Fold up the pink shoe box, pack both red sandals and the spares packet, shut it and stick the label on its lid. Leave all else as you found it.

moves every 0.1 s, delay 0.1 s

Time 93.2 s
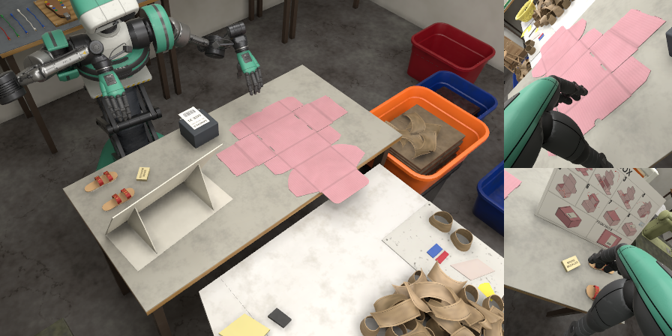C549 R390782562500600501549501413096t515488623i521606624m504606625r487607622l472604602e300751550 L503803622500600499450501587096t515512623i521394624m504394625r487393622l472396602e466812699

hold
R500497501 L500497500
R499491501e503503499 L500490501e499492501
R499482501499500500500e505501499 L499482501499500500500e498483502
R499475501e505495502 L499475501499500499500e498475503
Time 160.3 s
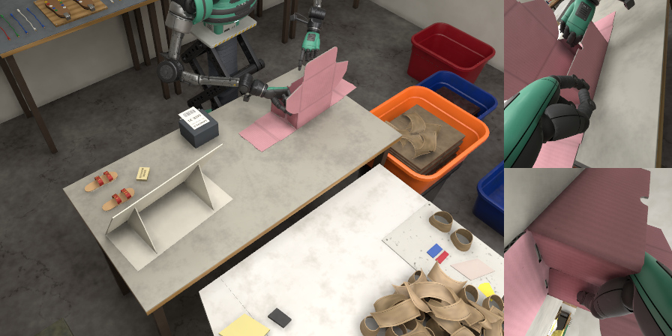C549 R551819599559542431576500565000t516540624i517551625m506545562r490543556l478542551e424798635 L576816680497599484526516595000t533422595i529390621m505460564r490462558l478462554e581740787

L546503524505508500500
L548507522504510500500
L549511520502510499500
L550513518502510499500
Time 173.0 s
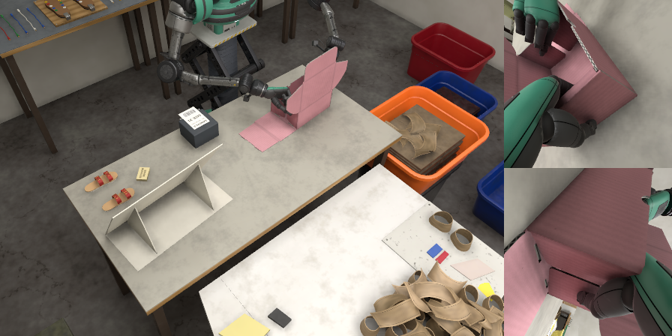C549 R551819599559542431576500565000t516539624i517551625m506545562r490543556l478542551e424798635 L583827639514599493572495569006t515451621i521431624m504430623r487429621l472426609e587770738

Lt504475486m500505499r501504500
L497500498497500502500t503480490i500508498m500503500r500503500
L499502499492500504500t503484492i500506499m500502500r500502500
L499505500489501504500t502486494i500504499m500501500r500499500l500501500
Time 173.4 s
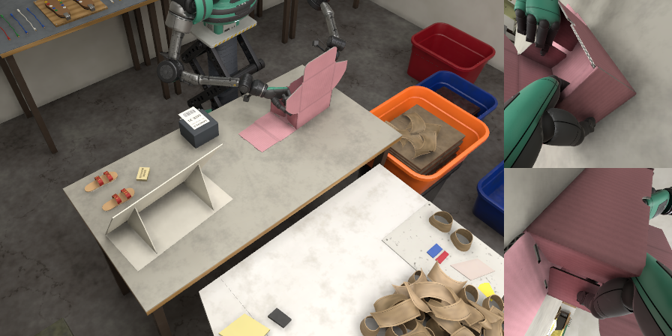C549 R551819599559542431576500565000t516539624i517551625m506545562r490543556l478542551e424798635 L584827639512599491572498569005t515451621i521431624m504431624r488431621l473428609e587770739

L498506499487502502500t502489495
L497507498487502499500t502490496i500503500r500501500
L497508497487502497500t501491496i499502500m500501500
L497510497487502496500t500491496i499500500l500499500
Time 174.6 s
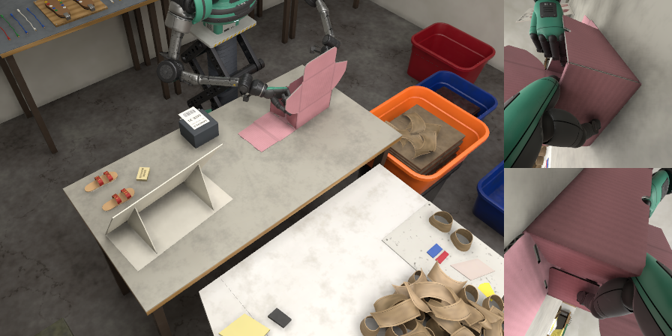C549 R550819599558542431577500564000t516540624i517551625m506545562r490543556l478542551e424798636 L584826637520586454575516563011t521456623i521431625m504430624r487431621l473428609e584774753

L497515500494503495500t498493498i500500499r500499500
L497514500490503493500t500501500i500499500r500501500l500499500
L497514500490503493500m500499500r500499500
L497516501t499500499i500498500m500498500l500498500
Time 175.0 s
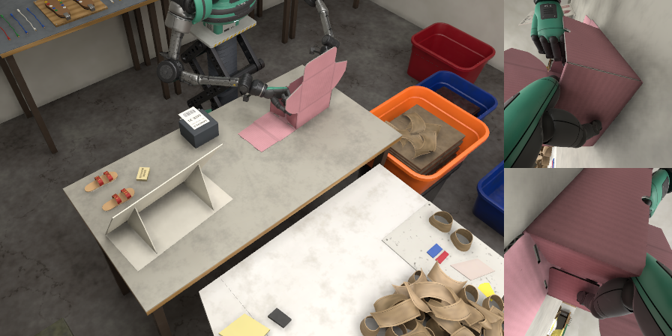C549 R550819599558542431577500564000t516540624i517551625m506545562r490543556l478542551e424798636 L584825636522583449576518562014t522459624i521431624m504430624r487431621l473428609e583774754

Lt499500499i500498500m500497500r500497500l500497500
L498518502t499501499i500496500m500496500r500496500l500496500
Lt496513500i500490501m500492501r500493500l500493500
Lt494520500i500489501m500494501r500496500l500496500
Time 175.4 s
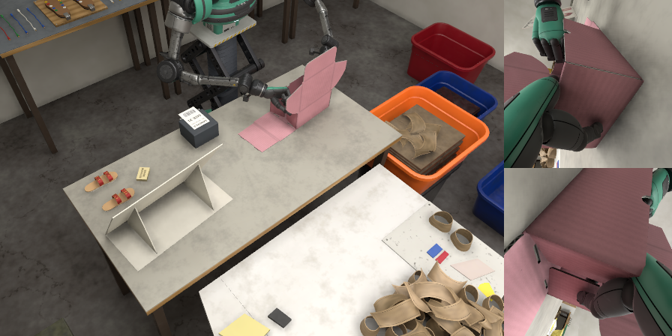C549 R550819599559542431576500564000t516540624i517551625m506545562r490543556l478542551e424798636 L584825636522582447577519561024t521464624i521425625m504425624r487426621l473423610e583775755

Lt494518500i500490500m500497501r500499500l500499500
Lt497509500i500494500m500501500r500502500l500503500
Lt499501500i500497500m500503500r500503500l500504500
Lm500504500
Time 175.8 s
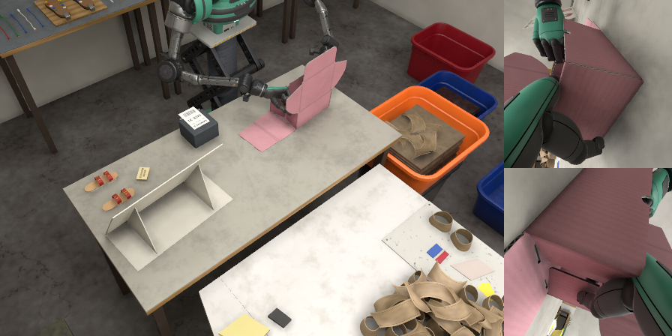C549 R550819599559542431576500565000t516540624i517551625m506545562r490543556l478542551e424798636 L584825636521582447577519561047t516481624i521416625m504422625r487425621l473423610e583775755

Li500501500m500504500
Li500502500
Li500503500
Lt499500500i500503500
Li500503500
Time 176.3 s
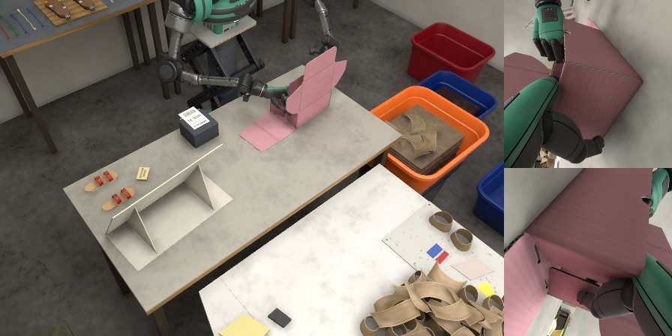C549 R550819599559542431576500565000t516540624i517551625m506545562r490543556l478542551e424798636 L584825636521582447577519561042t515479624i521419625m504427625r487427621l473425610e583775755

Li500503500
hold
R501509498498500498500t502520492i504479491 L499517502t500497500i499500500m500503500r500504500l500503500
R502508498501500501500t500505498i501495498 L499513502t500496500i500499500m500504500r500505500l500504500
R503506497503499503500t500499500i500501500 L499510502m500504500r500505500
R504504497505499504500t501499500i500502500e506499494 Lt500497500m500504500r500505500l500504500
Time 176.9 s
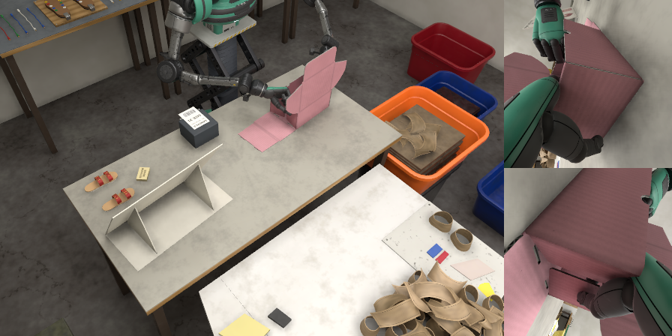C549 R550820599558545432576500565000t515537624i517551625m506545562r490543556l478542551e424797634 L584825636522582447577519561037t515477624i521420625m504430625r487430621l473428610e583775755

R504502496506499505500t501500499i499503500e509499494 L499510502t500497500m500504500r500505500l500505500
R504501497507500506500t501500499i499504500e510498492 L498510502t500497500m500504500r500505500
R504499497508500507500t501496499i498513500m500499503r500499502l500499501e510497489 Lt500497500m500504500r500505500l500505500
R503499498508499507500t501489500i498521499m500499506r500496504l500500503e511497490 Lt500497500m500504500r500505500l500505500
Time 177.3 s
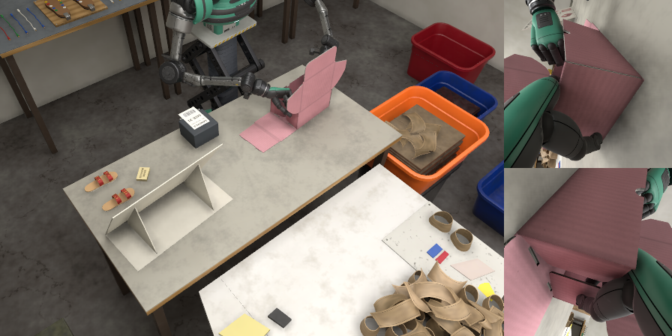C549 R551820598554556437576500565000t515534624i517551625m506545563r490543556l478542551e428797631 L584825636523582447577518561032t515474624i521419625m504435625r487436622l473433610e583775756

R503497497509498508500t500486500i498522498r500499505l500499503 Lt500497500m500504500r500505500l500506500
R502495496511497510500t499491500i499511499m500500504r500499503l501498506 Lt500497500m500504500r500505500l500506500
R501492495514497512500t499497500m500500504r500501505 Lt500496500m500504500r500505500l500506500
R500482495515497513500t500501500i501498501m500500506l500500503 Lm500504500r500500499
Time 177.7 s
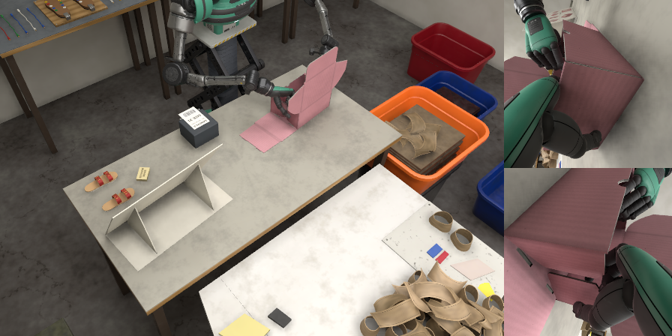C549 R552820598549568446574500567020t515523624i515572624m506544568r490541560l478541555e432795627 L584825636522581446578518560027t515471624i521419625m504439625r487441622l473439610e583775756

R499472495514498513500i500498501m500500502l500500502 Lt500497500m500504500r500499500l500500499
R497461494514499513500m500500502r500500502 Lt500496500m500504500
R492458492514501512500i500499500m500500502 Lm500499500r500499500
R483463487514504513500r500499501 Lt500496500m500499500
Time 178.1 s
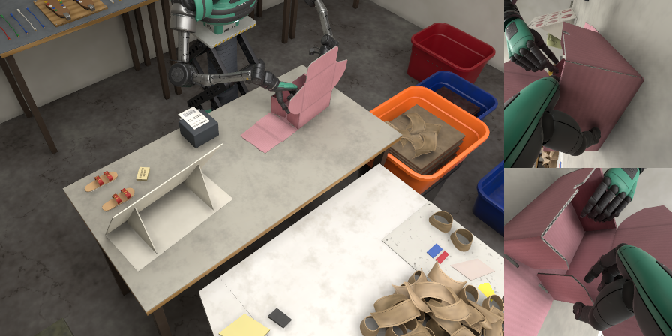C549 R550807596534587465572500570018t515524624i515570626m506543572r490541565l478540559e443787615 L584825636522581446578518560021t515466624i521419625m504443626r487441622l473440609e583775756

R473472483515506513500r500499501l501500501 Lt500499500i500501500m500501500r500496500l500495500
R469476480515506513500 Lt501492497i500505500m500504499
R471481482514506512500 Lt501484494i500509499m500507498
R484489489508504508500 Lt502480492i500511499m500507497l500499500
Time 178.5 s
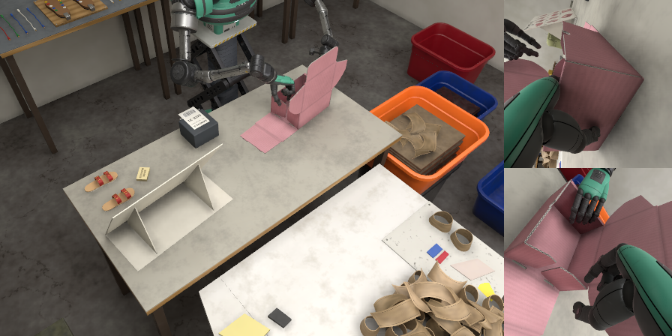C549 R538796590516597482577499564018t515524624i515570625m506543574r490540566l479539560e443780608 L584825636522581446578518560017t516464624i521422625m504442626r487437622l473435609e583775756

R495497496 Lt502482493r500501499
Lt502481493i500506499m501509497r501503499
hold
L499510501498501497500t502481493
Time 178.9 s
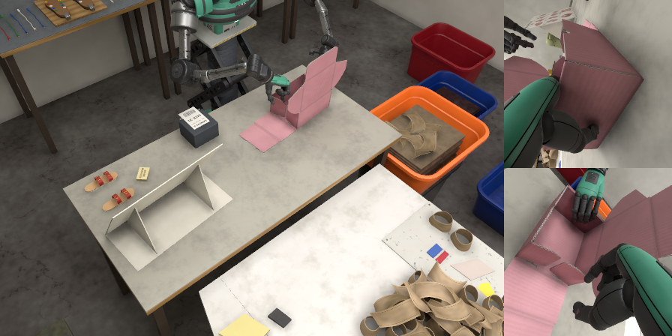C549 R535794589511598486579500562018t515524624i515570625m506543574r490540566l479539560e444779608 L584825636523581447578518561010t516461623i521432624m504442626r488439621l473435609e583775756

Li500502500m501511496r500501500
R502501499
hold
R502501500
R501501500
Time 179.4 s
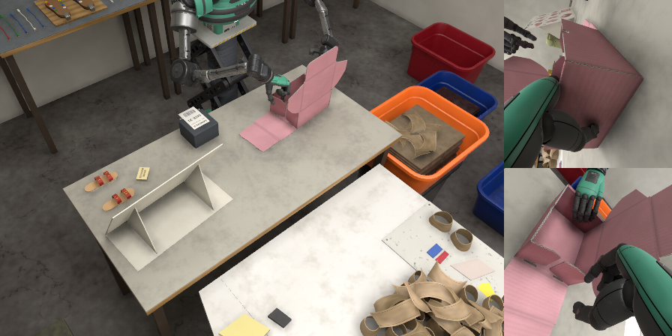C549 R535794588511598486579500562018t515524624i515570625m506543574r490540566l479539560e444779608 L584825636523581446578518560008t516461624i521434624m505442627r488439621l473435609e583775756

hold
hold
Rt508504501i500504501m500500502
Rt532518496i499528498m499504521r500497508l500499502
Rt549538483i502551489m497539549r498515541l498502520
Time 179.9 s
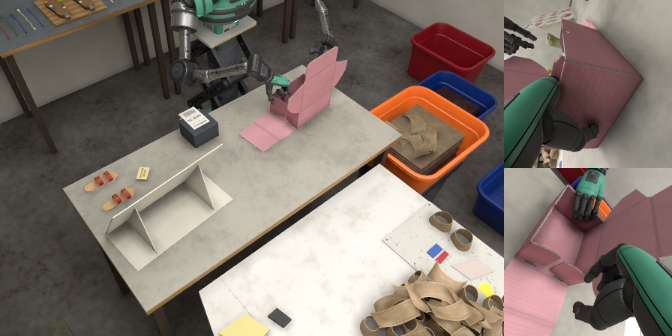C549 R535794589511598486579500562018t517524624i515571626m506543575r490540566l479539560e444779608 L584825636523581446578518560008t516461624i521434624m505442627r488439621l473435609e583775756

Rt544555466i509559478m497592537r493562553l491528542
Rt515561456i511546474m499601509r493598528l482571532
Rt492548463i509524482m501570483r494591491l483577508
Rt491523481i504509491l487552488
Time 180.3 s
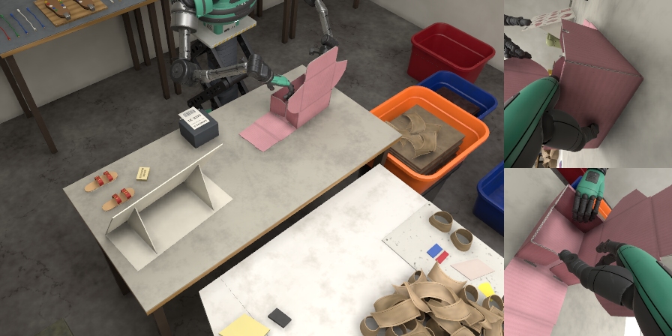C549 R535794589511598486579500562035t570587587i524637603m503637617r483614619l467584605e444779608 L584825636523581446578518560008t516461624i521434624m505442627r488439621l473435609e583775756

Rt493505497i502500500m501501498r500515487l498518488
Rt494495508i502491509m500464518r501488509l501500500
Rt489488515i503481516m501412507r504435521l504474513
Rt482483516i502476517m501399463r507399489l512432502
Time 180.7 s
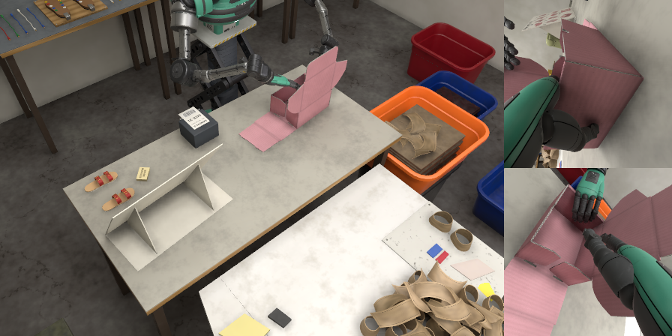C549 R535794589511598486579500562019t557598580i527637604m504627621r483635607l461616592e444779608 L584825636523581446578518560008t516461624i521434624m505442627r488439621l473435609e583775756

Rt479483511i502483511m501432442r507414448l516424469
Rt483488507i501489506m500477453l511448454
Rt491497499i500492504m500498483l506485463
Rt497498500m500500493r500500492l503500487
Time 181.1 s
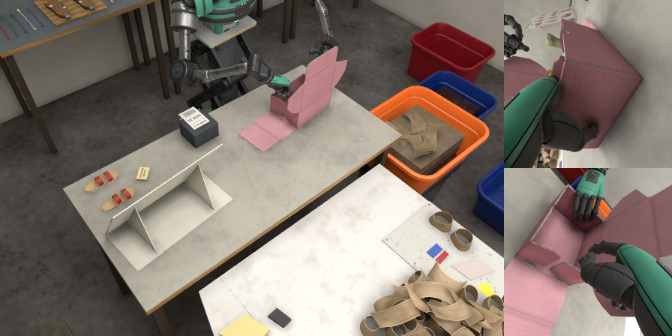C549 R535794589511598486579500562000t535580595i530615619m505540570r490537566l477536564e444779608 L584825636523581446578518560008t516461624i521434624m505442627r488439621l473435609e583775756

R501501499t500498500m500500495r500501495l501501495
R491509491501501501500t500497501l501501496
R478519480502502503500l500501497
R468527473503503504500t499499500
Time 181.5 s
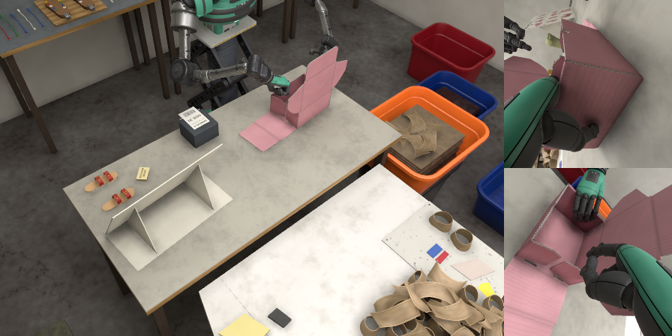C549 R534795588510599486579500561000t533579594i529610621m505540564r491537560l478537556e443779608 L584825636523581446578518560008t516461624i521434624m505442627r488439621l473435609e583775756

R466529471503503504500
R466529472503503504500
R467529472502503504500
R467529472502503504500
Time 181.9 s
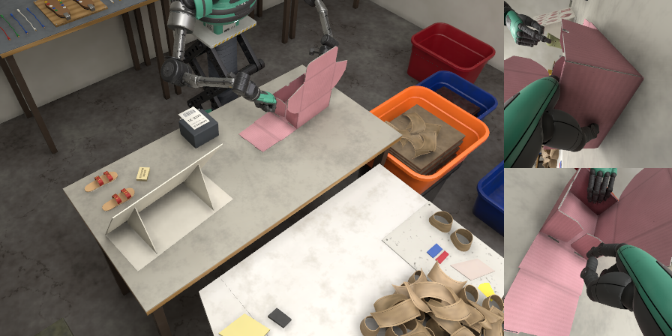C549 R518808575504600491582502558000t533578594i529610621m505540564r491538559l478537555e432779609 L584825636523581446578518560008t516461624i521434624m505442627r488439621l473435609e583775756

R467528472503503504500
R466528472503504504500
R467529472502504504500
R470528475502503504500
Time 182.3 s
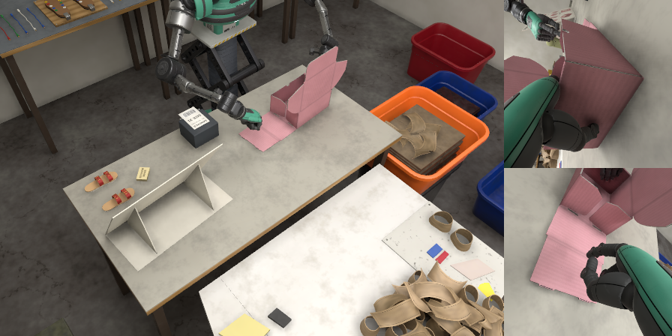C549 R504820564498600495584504554000t533578594i529610621m505540564r491538559l478537555e429778609 L584825636523581446578518560008t516461624i521434624m505442627r488439621l473435609e583775756

R476526479502502504500
R485524486
R494522494
R499515499
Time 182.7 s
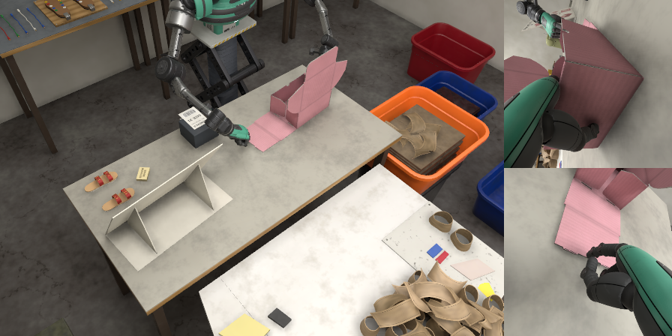C549 R495829557494600497585506552000t533578594i529610621m505540564r491538559l478537555e430777608 L584825636523581446578518560008t516461624i521434624m505442627r488439621l473435609e583775756

hold
hold
R504503503
R507503507i499499500
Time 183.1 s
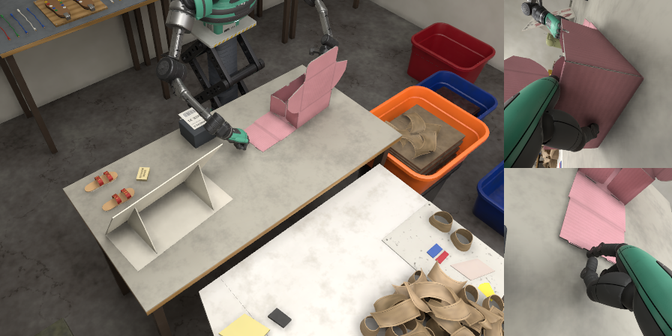C549 R494833556495600497585506552000t533578594i529611621m505540564r491538559l478537555e430778609 L584825636523581446578518560008t516461624i521434624m505442627r488439621l473435609e583775756

R509503509
R510504510
R509503508i502506498
R507502506500500501500
